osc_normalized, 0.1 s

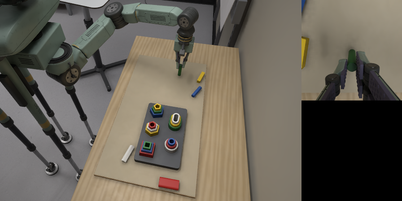R 734 198 91, 0 0 -100, -100 5 0, 14. Base. Camera 724 -618 820, -10 61 -79, 98 17 0

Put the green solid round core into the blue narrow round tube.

[-0.001, 0.001, 0.026, 0.000, 0.000, 0.000, 0.86, 0.000, 0.000, 0.000]
